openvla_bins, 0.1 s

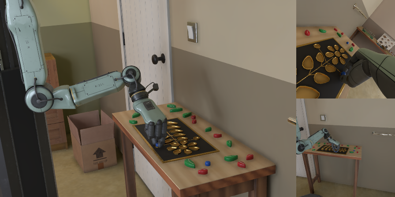R 34 160 1377, 7 95 29, 52 21 -83, 4, tips 20 40 149, 21 72 150, 8 53 76, -14 51 67. Base. Camera 575, -7 -96 -29

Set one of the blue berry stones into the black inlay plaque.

127 126 128 128 128 128 10 128 128 128 128 128 128 128 128 128 128 128 128 128 128 128
